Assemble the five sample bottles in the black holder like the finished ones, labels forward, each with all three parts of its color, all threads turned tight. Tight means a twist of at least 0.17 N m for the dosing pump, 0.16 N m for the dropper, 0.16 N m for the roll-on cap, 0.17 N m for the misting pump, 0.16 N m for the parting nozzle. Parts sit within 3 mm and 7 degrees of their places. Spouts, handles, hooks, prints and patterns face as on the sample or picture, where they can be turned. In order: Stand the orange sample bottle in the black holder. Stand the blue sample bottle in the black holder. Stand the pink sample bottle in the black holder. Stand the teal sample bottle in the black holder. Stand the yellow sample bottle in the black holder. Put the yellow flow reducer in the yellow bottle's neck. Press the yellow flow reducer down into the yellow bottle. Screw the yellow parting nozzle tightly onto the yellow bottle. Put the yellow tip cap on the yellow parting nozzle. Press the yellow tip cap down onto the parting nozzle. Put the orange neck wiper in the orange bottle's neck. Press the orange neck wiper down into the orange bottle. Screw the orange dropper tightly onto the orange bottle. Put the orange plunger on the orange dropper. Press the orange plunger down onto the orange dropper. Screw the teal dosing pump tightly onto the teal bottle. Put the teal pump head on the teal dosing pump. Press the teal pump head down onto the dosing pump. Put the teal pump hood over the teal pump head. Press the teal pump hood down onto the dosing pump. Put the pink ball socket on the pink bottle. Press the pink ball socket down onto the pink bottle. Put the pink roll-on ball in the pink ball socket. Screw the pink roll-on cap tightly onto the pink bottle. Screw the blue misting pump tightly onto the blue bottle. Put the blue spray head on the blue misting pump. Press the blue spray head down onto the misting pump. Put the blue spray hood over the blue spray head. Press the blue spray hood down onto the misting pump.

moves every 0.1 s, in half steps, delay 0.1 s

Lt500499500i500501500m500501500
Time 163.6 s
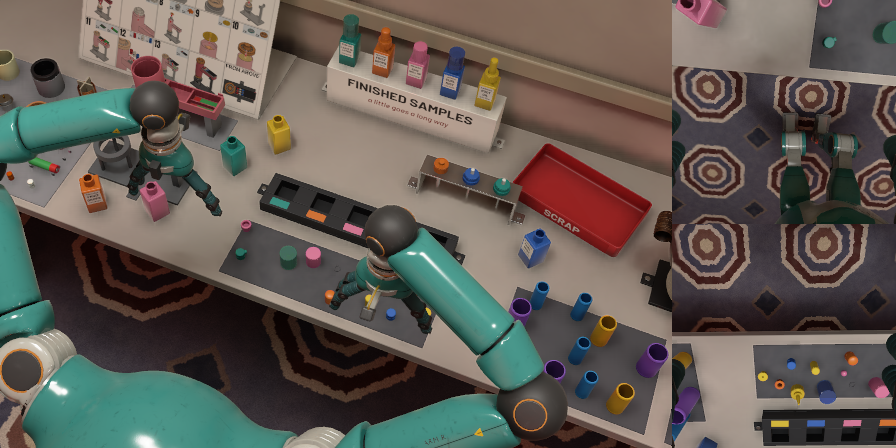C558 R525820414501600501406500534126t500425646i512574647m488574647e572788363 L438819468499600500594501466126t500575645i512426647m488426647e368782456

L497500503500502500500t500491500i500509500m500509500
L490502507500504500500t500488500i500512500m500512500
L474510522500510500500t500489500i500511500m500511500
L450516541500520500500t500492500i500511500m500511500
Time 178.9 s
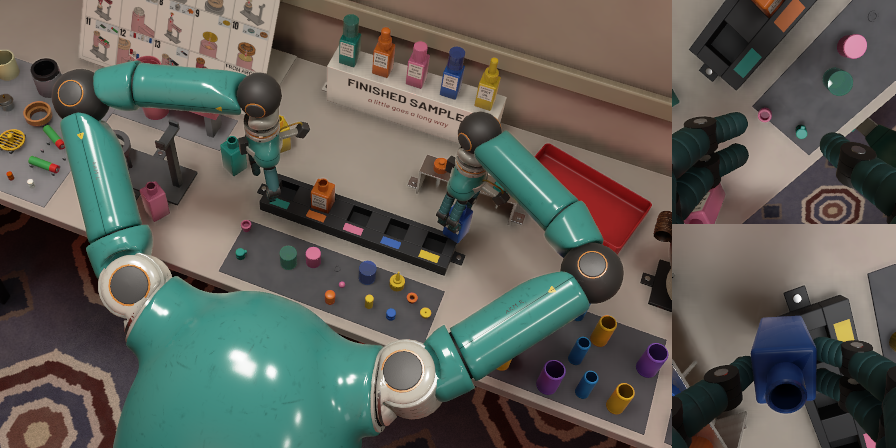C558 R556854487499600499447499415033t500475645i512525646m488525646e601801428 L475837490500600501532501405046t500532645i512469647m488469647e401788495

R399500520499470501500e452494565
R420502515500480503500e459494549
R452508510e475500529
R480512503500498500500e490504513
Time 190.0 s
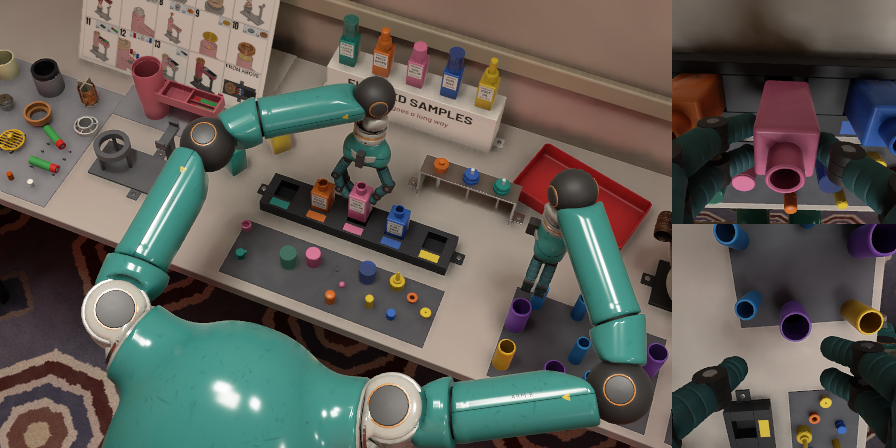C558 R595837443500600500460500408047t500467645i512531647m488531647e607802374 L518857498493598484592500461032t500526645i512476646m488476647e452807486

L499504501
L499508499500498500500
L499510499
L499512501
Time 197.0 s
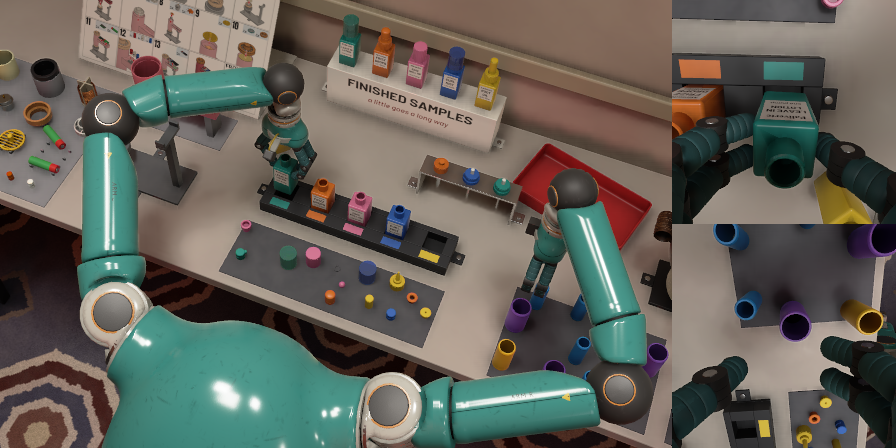C558 R595837443500600500460500408047t500467645i512531647m488531647e607802374 L482857512499600500408499539033t500526645i512476646m488476646e412795489

L499504499500500500500
L500500500
hold
L500500500
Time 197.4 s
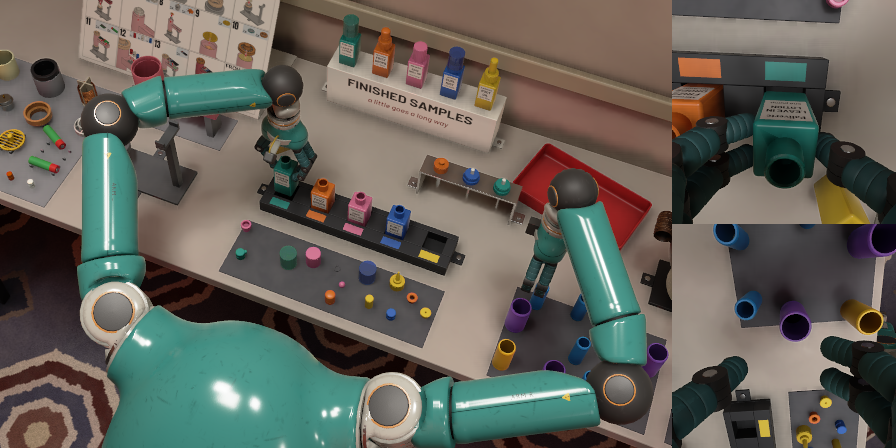C558 R595837443500600500460500408047t500467645i512531647m488531647e607802374 L482857512499600500408499538033t500526645i512476646m488476646e412796489

L500504500
L500506500500498500500
L499508499
L499512499
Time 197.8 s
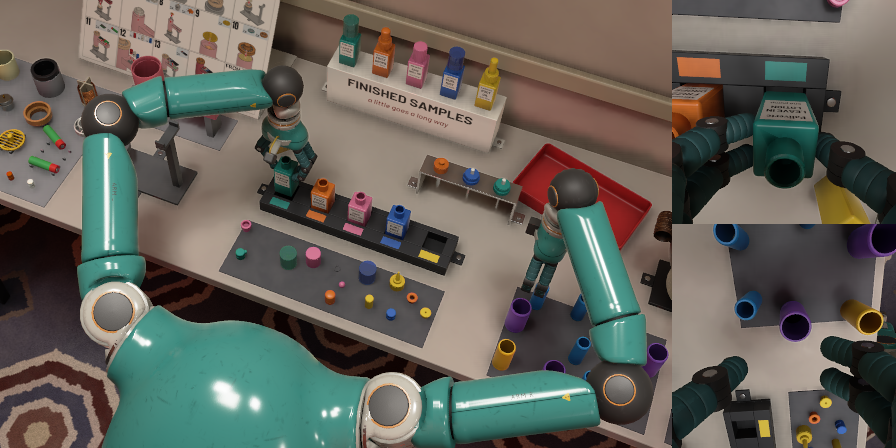C558 R595837443500600500460500408047t500467645i512531647m488531647e607802374 L482858512499600500407499538033t500526645i512476646m488476646e412796489

L500514500
L500516500
L500518500e500500500
L500518500
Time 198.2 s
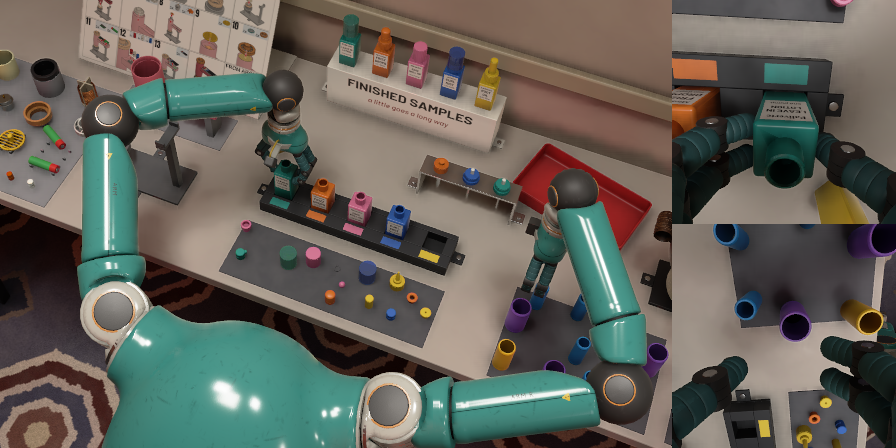C558 R595837443500600500460500408047t500467645i512531647m488531647e607802374 L482862512499600500407499538033t500526645i512476646m488476646e412797489

L501518501
L500518500
L500512500
L500506500
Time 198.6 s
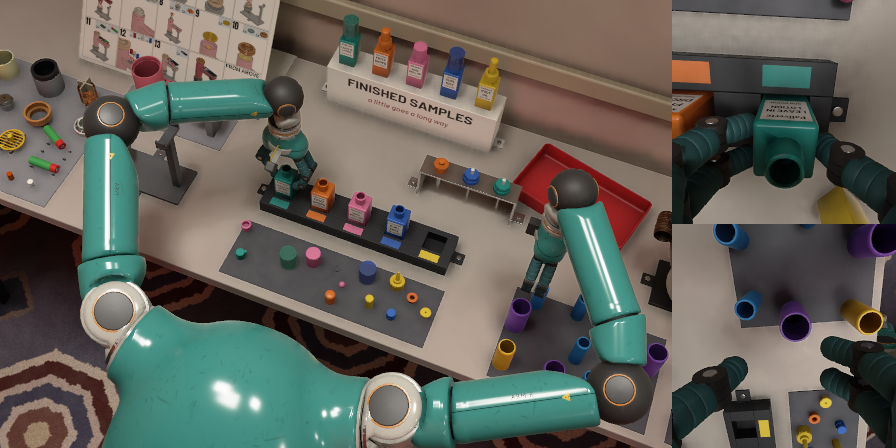C558 R595837443500600500460500408047t500467645i512531647m488531647e607802374 L482865512499600500407499538033t500526645i512476646m488476646e412798490

L500504500
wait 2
L500500500t500492498i500506499m500506499
Lt500501500i500501500m500501500
L500500500t500502500i500499500m500499500
L500498500t500502500i500497500m500497500
L500486500t500503500i500496500m500496500
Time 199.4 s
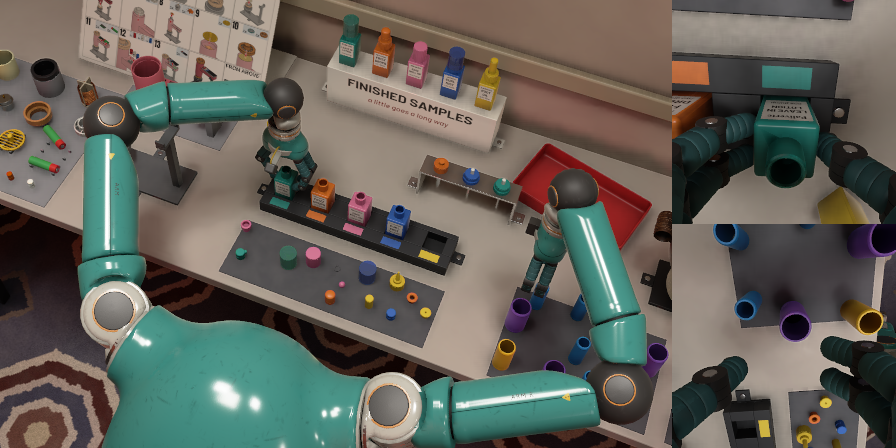C558 R595837443500600500460500408047t500467645i512531647m488531647e607802374 L482865512499600500407499538036t500528645i512475647m488475647e412798490

L499468501500502500500t500505500i500494500m500494500
L499444504500512500500t500504500
L499432513500526500500i500497500
L496450524500552500500
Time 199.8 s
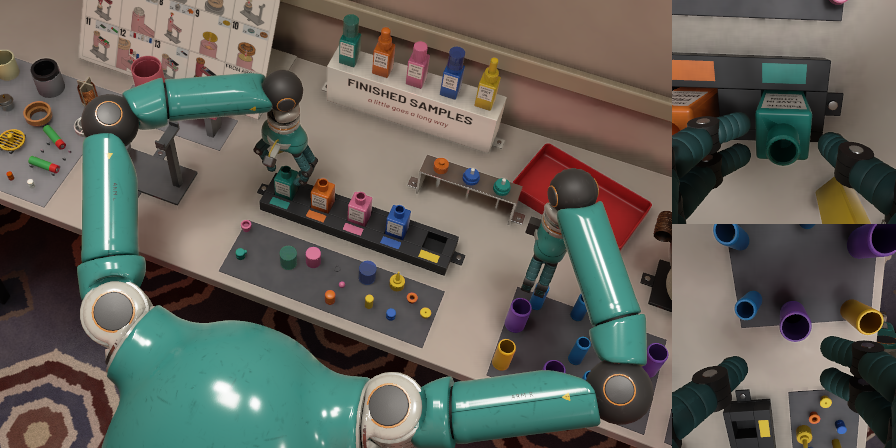C558 R595837443500600500460500408047t500467645i512531647m488531647e607802374 L482855514499600500411499546046t500532645i512469647m488469647e412795488

L495472537500576500500
L491490550500594500500
L492498555500604500500e513516507
L490502557500608500500e517512505
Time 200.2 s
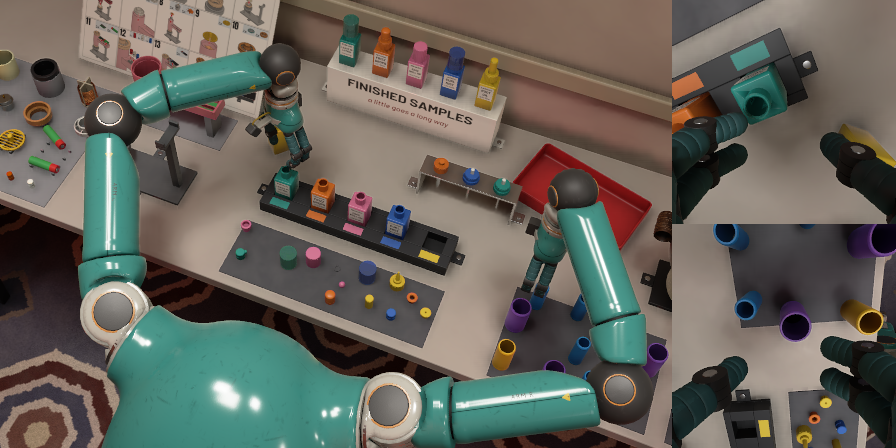C558 R595837443500600500460500408047t500467645i512531647m488531647e607802374 L481851522500600500449500586047t500532645i512469647m488468647e414797490

L492500555501608499500e519514507
L490500557501606499500
L490500557503606500500
L492502555503606500500
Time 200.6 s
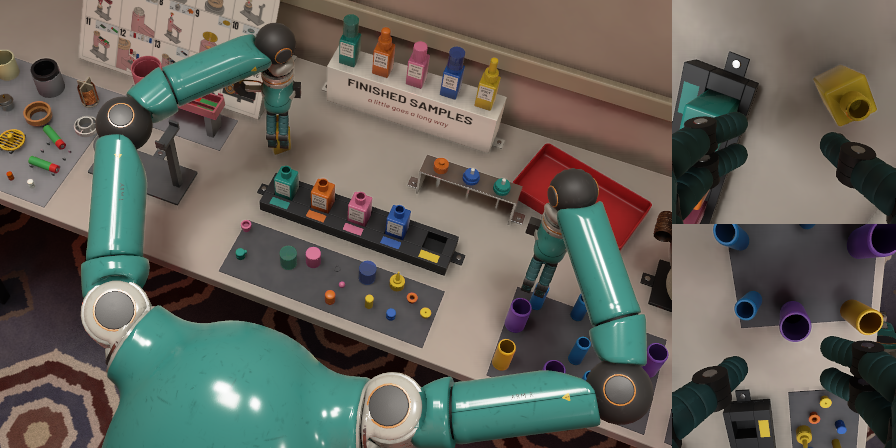C558 R595837443500600500460500408047t500467645i512531647m488531647e607802374 L478851536500600500535500594047t500532645i512469647m488468647e419801491

L493504551501604501500
L494508541501588501500
L495516531501568501500
L496518518501542499500
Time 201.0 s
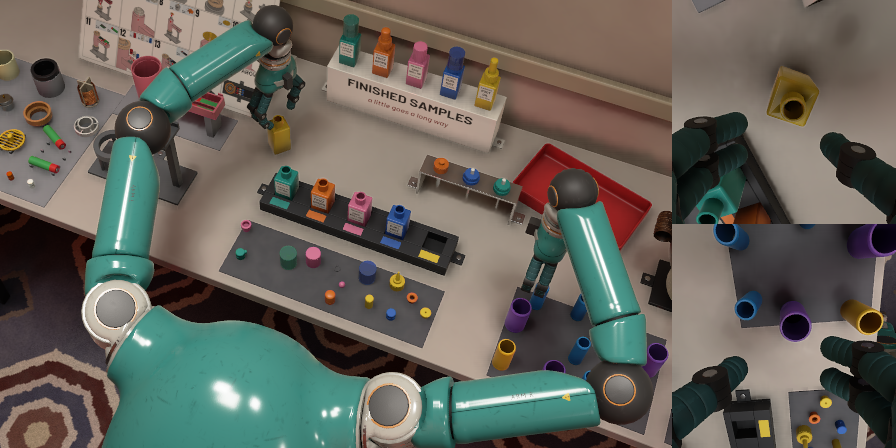C558 R595837443500600500460500408047t500467645i512531647m488531647e607802374 L477852544500600500582501558047t500532645i512469647m488468647e426805492

L497516509501520499500
L499508504
L501502501
hold
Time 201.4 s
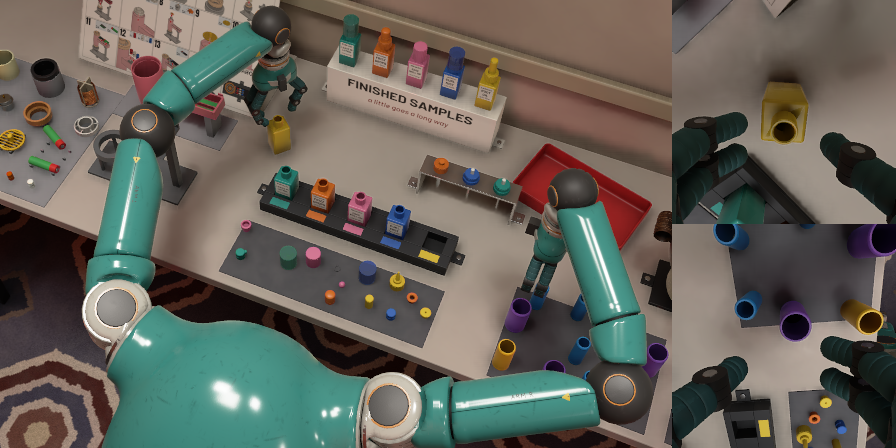C558 R595837443500600500460500408047t500467645i512531647m488531647e607802374 L477855546500600500589500546047t500532645i512469647m488468647e426806492

hold
L500508500500502500500
L500518497
L500532497500502500500
